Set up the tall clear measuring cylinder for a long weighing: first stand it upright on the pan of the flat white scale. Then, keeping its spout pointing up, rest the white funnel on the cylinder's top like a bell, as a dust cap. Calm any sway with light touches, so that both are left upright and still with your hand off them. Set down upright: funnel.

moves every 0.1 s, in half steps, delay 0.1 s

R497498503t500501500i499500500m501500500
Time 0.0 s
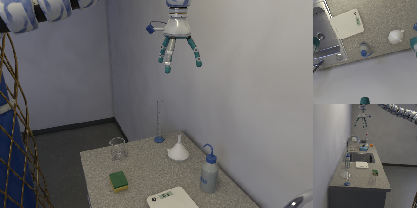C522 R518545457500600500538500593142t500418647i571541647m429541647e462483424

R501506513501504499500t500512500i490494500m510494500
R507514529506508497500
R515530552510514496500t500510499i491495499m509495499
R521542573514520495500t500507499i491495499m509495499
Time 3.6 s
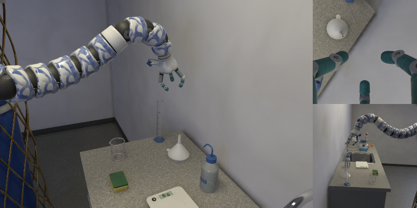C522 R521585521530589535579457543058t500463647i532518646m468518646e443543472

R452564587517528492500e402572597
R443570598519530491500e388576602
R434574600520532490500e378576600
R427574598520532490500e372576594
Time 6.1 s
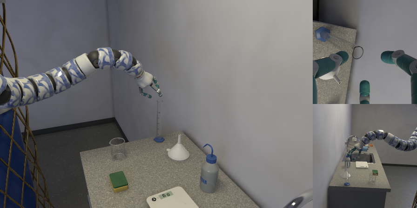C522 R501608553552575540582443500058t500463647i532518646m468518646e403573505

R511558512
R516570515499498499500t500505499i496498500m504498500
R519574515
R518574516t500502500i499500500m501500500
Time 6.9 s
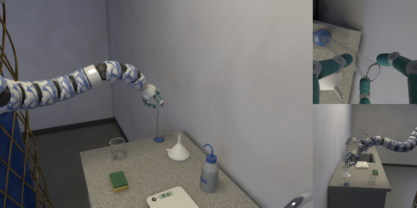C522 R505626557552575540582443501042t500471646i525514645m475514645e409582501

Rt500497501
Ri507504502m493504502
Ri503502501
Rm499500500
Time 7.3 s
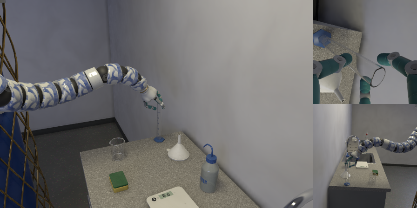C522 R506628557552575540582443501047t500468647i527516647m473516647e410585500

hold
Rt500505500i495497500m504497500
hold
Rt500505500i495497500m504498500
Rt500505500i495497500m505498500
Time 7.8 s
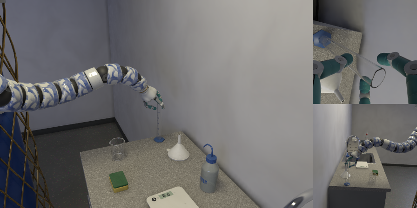C522 R506629558552575540582443501040t500472647i524514647m475514647e410585500

Rt500505500i495497500m504498500
Rt500505500i495497500m504498500
Rt500501500i498499499m501499500
Rt500504498i494496497m505497498
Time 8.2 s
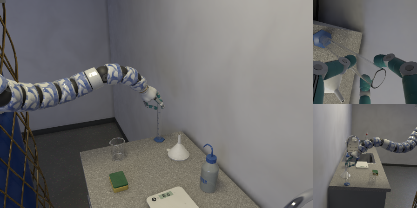C522 R506629558552575540582443501033t500476647i521512648m478513647e410585500

Rt500507497i490494495m510494496
Rt500509496i488493494m512493494
R497498500499500501500
R499486501496500504500
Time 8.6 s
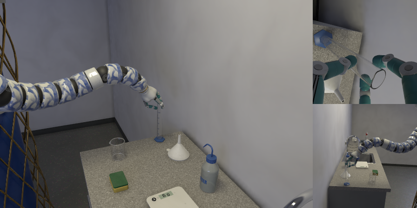C522 R506629558552575540582443501030t500477646i519511646m479512646e410585500

R499472501494500508500
R500456503491500511500i490495496
R501446501489500515500
R500448503488500514500
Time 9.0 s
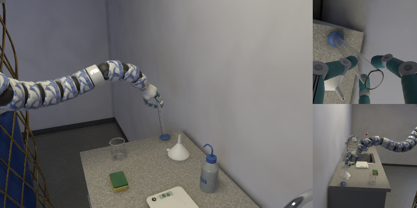C522 R506626558549578538584446503028t500479646i518509646m479511646e412581501

R500456500491500511500i491498496
R497472500494500508500
hold
hold
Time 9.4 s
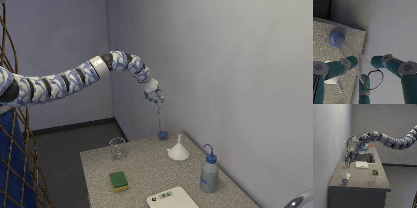C522 R506620558544583534588452506028t500479646i518510645m479511646e418574502

hold
hold
hold
hold
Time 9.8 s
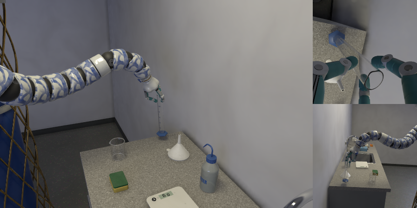C522 R506619558543584533588453506028t500479646i518510645m479511646e419573502

hold
Ri491498497m513495495
R497498503
hold
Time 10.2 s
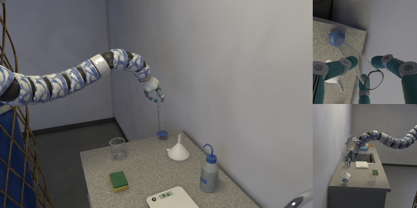C522 R506619558543584533588453506028t500479646i518510645m479511646e419573502

hold
hold
hold
R495492483500504500500
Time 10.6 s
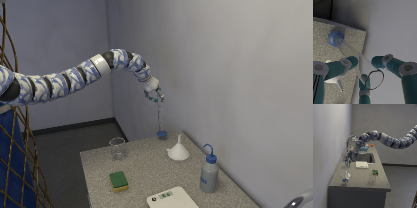C522 R506619558543584533588453506028t500479646i518510646m479511646e419573502

R492488461500506500500
R489480434500510500500
R486478413500514500500
R482474392499516501500
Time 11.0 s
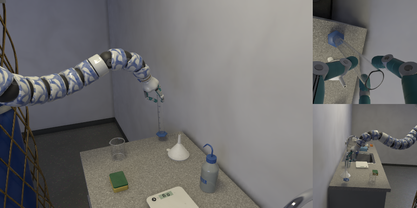C522 R505617553544584532588453503028t500479645i518510646m479511646e416573502

R483474377500520503500
R487472366500520503500
R488474362500520503500
R491474359499520501500
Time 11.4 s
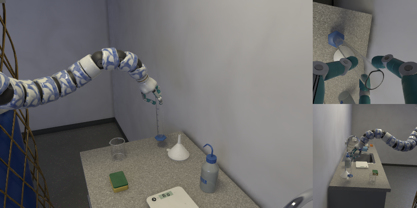C522 R503613535546584529588454495028t500479645i518510646m479512646e410575500

R494478360497522503500
R498480358497524503500t499505498i490498497m513495494
R504480359497524503500e509492468
R505482360498524504500e510480469
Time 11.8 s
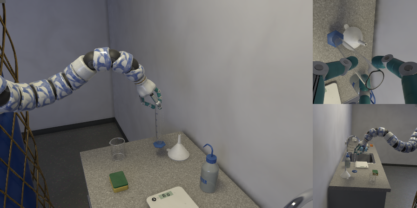C522 R503609510548584523587454483028t500479645i518511646m479512646e408576494

R510484359498524504500e513466472
R512488359498524504500e520468466
R515490359500524503500
R518492359499524501500
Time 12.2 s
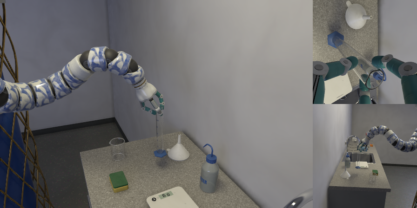C522 R505607491549585517586456474028t500479645i518511646m480512646e410572490

R519492361499524501500
R525494361499524501500
R528498361500522503500
R533502364500522503500
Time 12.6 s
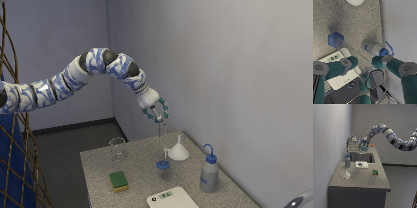C522 R509606465550586510582457462028t500479645i518511646m480512646e418572479

R536506367500520503500
R540508369500520503500
R543510369499522501500
R547512373499522501500
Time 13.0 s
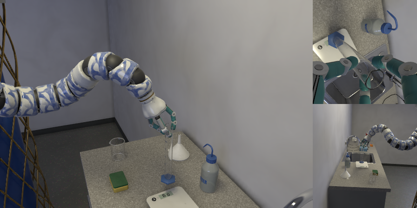C522 R515608444549587505578458453028t500479645i518511646m480512646e427573465

R545516380499520501500t499504498i490499496e546486423
R537528404501516501500
R528538426500512500500
R516542455t499504499
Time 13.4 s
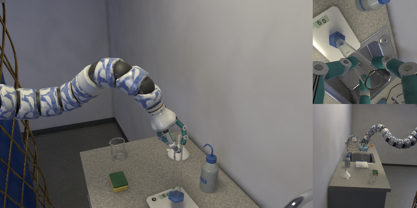C522 R522611425548588499573459445028t500479645i518511646m480512646e433573454

R508542479t499504499
R502528493t499504499
Rt499504499
Rt499504498m513495494
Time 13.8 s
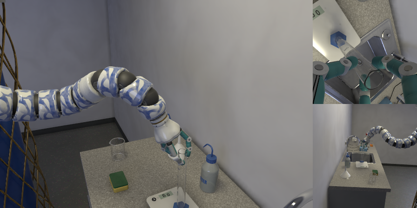C522 R524618421548587498571459443028t500479646i518511646m480511646e433576451

Rt499504498
Rt499504498
Rt499504499m513496495
Rt499504499
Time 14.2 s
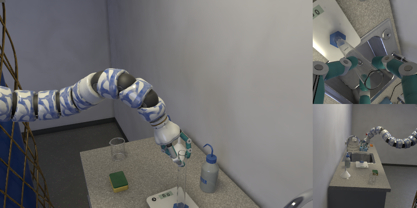C522 R524618421549587498571459443028t500479645i518511646m480511646e433576451

Rt499504499
Rt499504498m513495494
R498498504t499504498
Rt499504498
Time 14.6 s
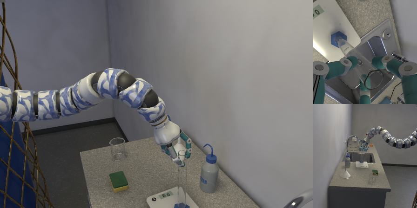C522 R523618421549587498571459443028t500479646i518511646m480512646e433576451

Rt499504499
Rt499504499
Rt499504499
Rt499504498
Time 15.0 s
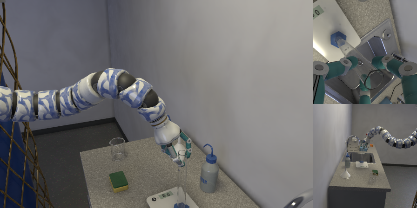C522 R524618421549587498571459443028t500479646i518511646m480512646e433576451

Rt499504498
R500506503501500501500t499504498
R500518500504500504500t499504499m513496495
R500526500507500507500t499504499
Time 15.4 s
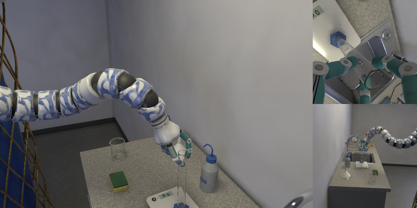C522 R524618421549587498571459443027t500479646i518511646m480512646e433576451

R500526500
R499520501504500504500t499504498m514495494
R499514501t499504498
R499510501t499504498m513495494
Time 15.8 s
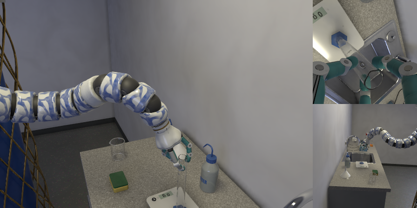C522 R524623421545589501573464442027t500479646i518511646m480512646e434578448

Rt499504498
Rt500502499i495499498m507498497
Rt500500501i499500500m500500501
Rt500498500i502501500m498501500
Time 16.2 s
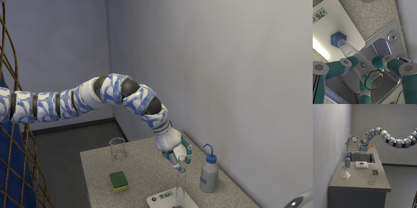C522 R524624421545589501573464442028t500479645i518511646m480512646e434578448

Rt500496500i503502500m496502500
Rt500489500i509505500m492504500
Ri509505500m492504500
Ri507503500m496502500
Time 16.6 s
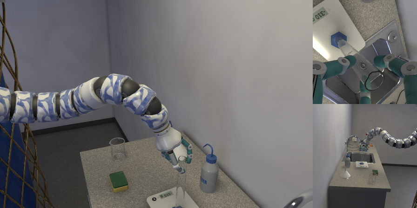C522 R524624421545589501573464442042t500472646i524515646m474515646e434578448

Ri503501500
hold
hold
hold
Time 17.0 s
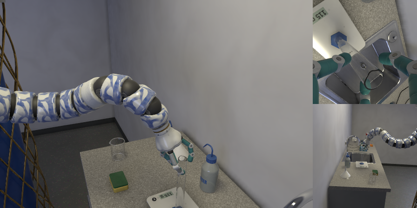C522 R524624421545589501573464442050t500468646i528516646m471517646e434578448

hold
R499478501500498500500t500495500i504502500m497502500
R497456503499496499500
R496426504499492496500
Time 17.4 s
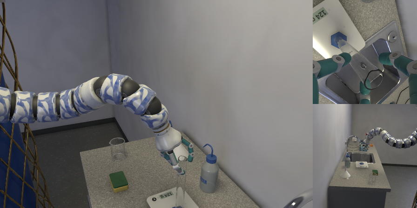C522 R524624421545589501573464442051t500467646i529517646m471517646e434578448

R492408515499488493500
R482412546500482492500
R469430579499478490500
R461470609499478490500e452486584
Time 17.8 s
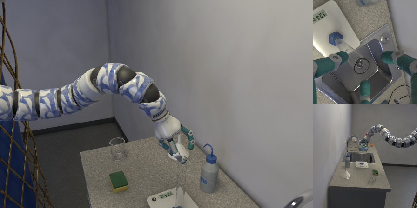C522 R522610425548587505576461447058t500463646i532518646m468519646e433571453

R457508628499478490500e436506593
R461534633500482492500e429524589
R467546636500482492500e433546575
R475552639499482493500e439554564
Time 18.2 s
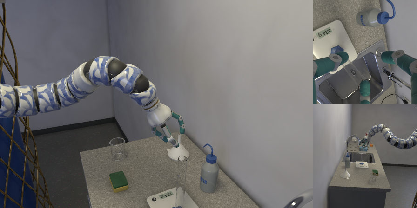C522 R517610444552585510579456456058t500463646i532518646m468519646e423573467

R485554641498482491500t500504500i496498500m503498500e445548561
R493552641499482490500
R497552643499482490500i496498500m503498500
R502552642502480490500t500504500i496498500m503498500e464544538
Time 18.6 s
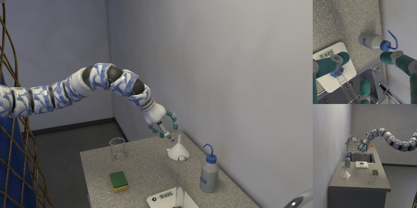C522 R515617463554583514580453463053t500466646i530517646m470517646e417579474

R506550640502480490500i496498500m503498500e476546530
R512554638500482492500t500504500m503498500
R518554638500482492500t500501500i497498499m503498499
R525552634500484492500t500505499i493496498m507496498
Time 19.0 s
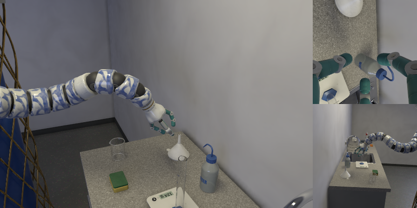C522 R517627488557580520582449473043t500470646i525515646m474515646e412586481

R531552632502484490500t500501500i499499500m501499500
R533544619502484490500t500504499i496497499m504498499
R532538603502486493500t500498501i503502501m497501501
R526530579502488493500i503502501m498501501
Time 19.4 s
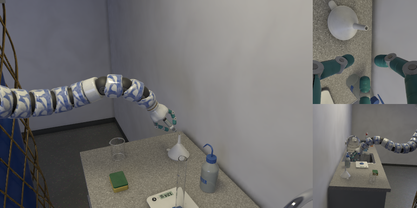C522 R521634506558578524581446479036t500473646i522513646m477513645e414589483

R521518556t500498501
R510514534
R505504517501498499500
R501502507
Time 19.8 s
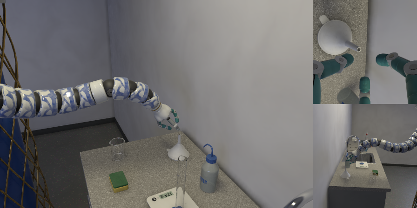C522 R525638517559576527581444483041t500471646i524514646m476514646e419590483

hold
hold
hold
hold
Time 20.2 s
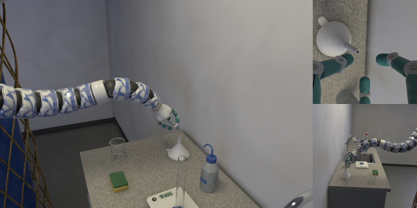C522 R525639518559576528581444483041t500471646i525514646m476514646e419590483

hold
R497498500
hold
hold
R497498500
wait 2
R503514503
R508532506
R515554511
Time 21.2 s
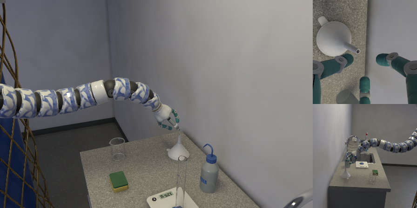C522 R525639518559576528581444483041t500471646i525514646m476514646e419590483

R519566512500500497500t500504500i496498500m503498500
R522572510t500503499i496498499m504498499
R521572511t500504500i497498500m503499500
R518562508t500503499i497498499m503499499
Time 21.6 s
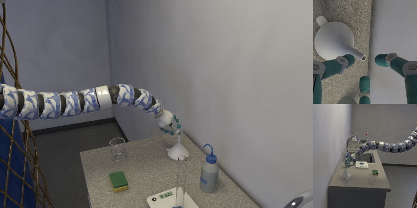C522 R529650520559576528580443483035t500474646i522513646m478512646e424595479

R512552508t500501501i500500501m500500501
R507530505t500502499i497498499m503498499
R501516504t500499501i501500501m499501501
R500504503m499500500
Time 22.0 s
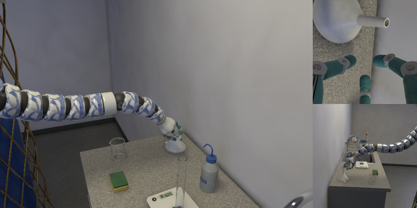C522 R531657521560575528580443483032t500476646i520512646m480512646e427597476

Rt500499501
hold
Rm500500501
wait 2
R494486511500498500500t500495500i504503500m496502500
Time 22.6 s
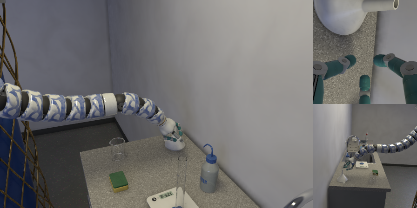C522 R531658521560575528580443483033t500476647i521512647m479512647e428597476

R487472525500496500500
R478456541500492500500
R471444554500490500500m498501500
R464432568500490500500
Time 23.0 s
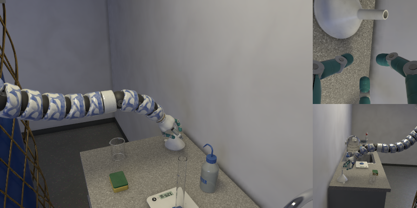C522 R530654525559575530581443485042t500471647i525514647m475514647e427595478

R463428572501490501500
R470444574500490500500
R480470573500490500500
R493510558500492500500
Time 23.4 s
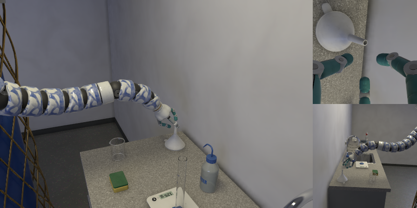C522 R525644536557575533581443489042t500471647i525515647m475514647e424590485

R507540540t500505500i496497500m504498500
R516560526t500504498i495497498m505497498
R515568519t500504500i497498500m504498500
R515562511t500503499i496498499m504498499
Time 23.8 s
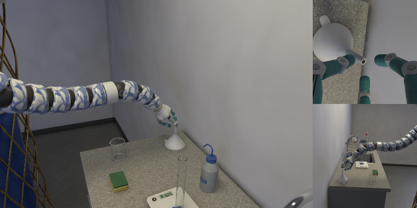C522 R526650543556575534582443492034t500475646i521512646m478512646e428589485

R512548508t500501501i500500501m501500501
R506532503
hold
hold
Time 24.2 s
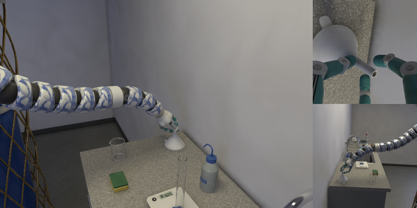C522 R528658544556575534582443492032t500476647i521512647m479512647e434590483

hold
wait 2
Rt500506500i495497500m505497500
hold
Rt500506500i495497500m505497500
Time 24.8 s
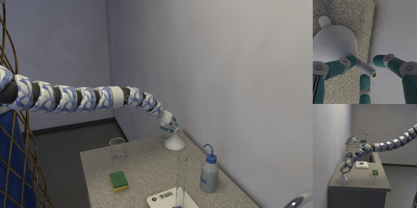C522 R528658544556575535582443492027t500479647i519511647m481511647e434590483

Rt500506500i495497500m505497500
Rt500506500i495497500m505497500
Rt500506499i494497499m505497499
Rt500503498i495497497m505497497
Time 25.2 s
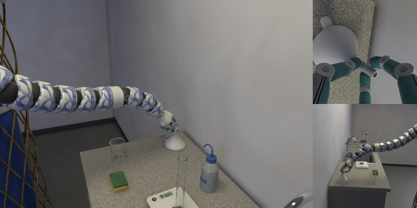C522 R528658544556575535582443492017t500485647i515508648m485509648e434590483

Rt500505497i491495495m509494495
Rt500508495i488493492m513492492
Ri488494493
R499496501i488495494
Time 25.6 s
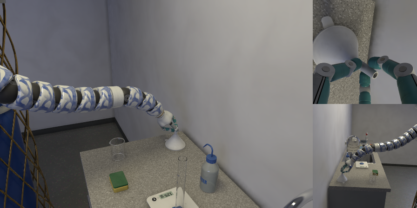C522 R528658544556575535582443492014t500486646i513507646m486508647e434590483

R499490501498500504500t500507497m512493494
R499480501494500508500i489496494
R499468501491500514500
R500460503489500518500e548430505
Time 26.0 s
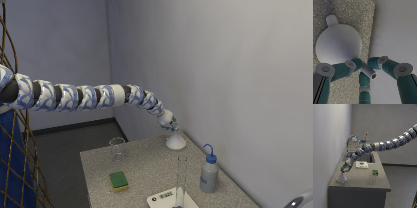C522 R528655544553578533584446493013t500487646i512506646m486507647e437587484

R500460503488500519500
R499460501488500519500i490497496m513494493
R501462499489500515500
R499472499491500514500
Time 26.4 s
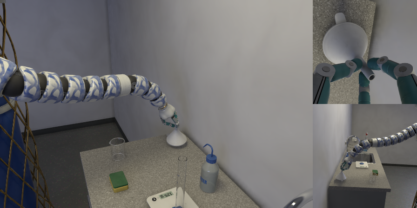C522 R528650544545585528589454496013t500487646i512507646m486507647e444576485

R499480499
hold
R496496501500500503500
Ri490497495m514495493
